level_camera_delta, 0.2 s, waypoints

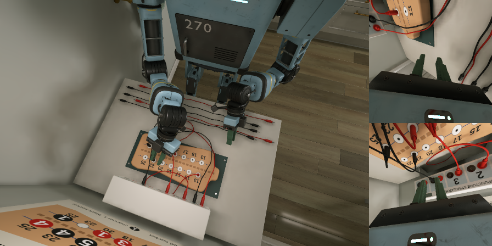R -139 686 92, -37 74 -56, 83 0 -56, 22. L 163 750 182, -5 72 -69, 51 61 60, 29. Base. Camera 836, -4 94 33, 100 5 0

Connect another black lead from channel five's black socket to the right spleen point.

R463514553501524501500 L541514513509499470500
